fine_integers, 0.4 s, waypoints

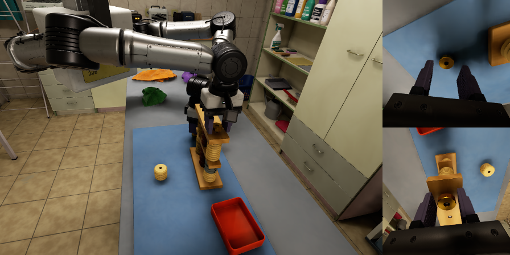R 648 -20 235, 0 0 -100, -59 -81 0, 39. L 461 135 60, 0 -1 -100, 36 -93 1, 45. Camera 878 -426 553, -50 64 -58, 76 65 5
64825,-2002,23498,29877,-9702,-20,3909,46137,13503,5961,30843,5664,-8,4490

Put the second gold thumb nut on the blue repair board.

64828,-1982,23441,30232,-8502,-2,9,46140,13507,5968,30838,5665,-5,4489
